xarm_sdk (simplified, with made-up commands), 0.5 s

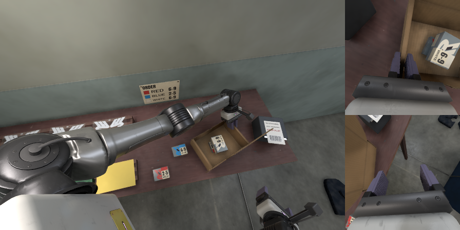R 454 -196 198, 69 3 -73, 3 -100 0, 77. L 658 90 71, -9 -54 -84, -99 17 0, 14. Base. Camera 202 50 778, 31 37 -88, 77 -64 0
right.set_servo_cartesian([454.4, -196.2, 197.6, -179.8, -43.4, 1.9])
right.set_gripper_position(700)
left.set_servo_cartesian([658.2, 90.0, 71.5, -179.7, -33.2, -99.8])
left.set_gripper_position(130)
base.move(0.0, 0.0, 0.0)

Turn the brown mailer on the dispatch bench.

right.set_servo_cartesian([452.3, -197.1, 198.5, -179.8, -43.8, -11.7])
right.set_gripper_position(488)
left.set_servo_cartesian([653.4, 103.9, 69.0, -179.8, -33.2, -93.7])
left.set_gripper_position(68)
base.move(0.0, 0.1, 0.0)
